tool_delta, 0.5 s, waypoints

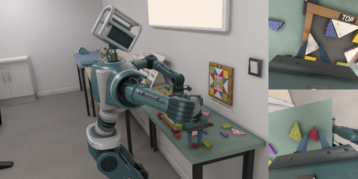R 244 607 1053, 0 100 0, -95 0 -32, 38. L 228 595 1408, 0 100 1, 28 1 -96, 41. Base. Camera 628, -2 29 96, 100 8 0

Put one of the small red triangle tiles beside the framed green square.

R500500500500500500481 L500500500500500500515 B500500500
